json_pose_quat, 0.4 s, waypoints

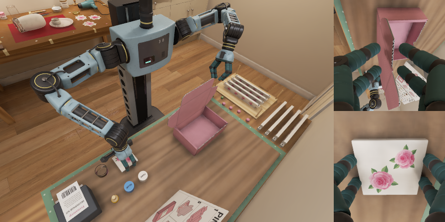R 399 -396 23, 0 0 -100, -100 -3 0, 84, tips 19 -49 131, 19 51 131, -19 51 131, -19 -50 131. L 421 182 255, 25 -44 -87, 97 11 22, 23, tips 19 20 131, 19 -19 131, -19 -20 131, -19 20 131. Base. Camera 741 -487 782, -45 45 -77, 65 76 6
{"right": {"position": [0.399, -0.396, 0.023], "rotation": [0.000, -0.718, 0.697, -0.002], "gripper": 0.084, "thumb": [0.019, -0.049, 0.131], "index": [0.019, 0.051, 0.131], "middle": [-0.019, 0.051, 0.131], "ring": [-0.019, -0.050, 0.131]}, "left": {"position": [0.421, 0.182, 0.255], "rotation": [0.247, 0.662, 0.704, -0.077], "gripper": 0.023, "thumb": [0.019, 0.020, 0.131], "index": [0.019, -0.019, 0.131], "middle": [-0.019, -0.020, 0.131], "ring": [-0.019, 0.020, 0.131]}, "base": [0.000, 0.000, 0.000]}

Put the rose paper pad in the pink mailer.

{"right": {"position": [0.399, -0.396, 0.045], "rotation": [0.001, -0.718, 0.697, -0.002], "gripper": 0.069, "thumb": [0.019, -0.035, 0.131], "index": [0.019, 0.026, 0.131], "middle": [-0.019, 0.026, 0.131], "ring": [-0.019, -0.026, 0.131]}, "left": {"index": [0.019, -0.020, 0.131]}}
